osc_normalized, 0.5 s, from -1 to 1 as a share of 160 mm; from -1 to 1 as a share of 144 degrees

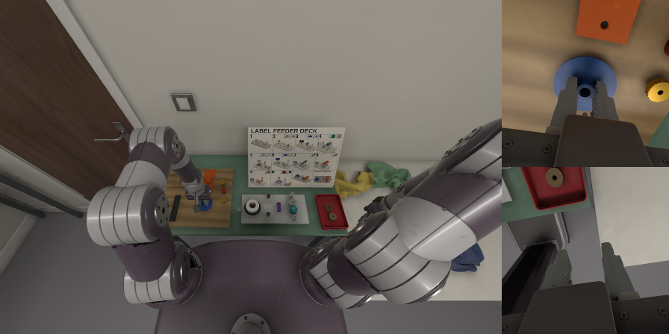R 225 -404 1045, 1 0 -100, 1 -100 0, 39. L 377 217 881, 1 0 -100, 0 -100 0, 21. Base. Head 0 55. Camera 14 -1 1682, 57 0 -82, 0 -100 0

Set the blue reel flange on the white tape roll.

[0.000, 0.000, 0.000, 0.000, 0.000, 0.000, 0.18, -0.009, -0.068, 0.442, 0.000, 0.000, 0.000, 1.00, 0.000, 0.000, 0.000, 0.000, 0.000]
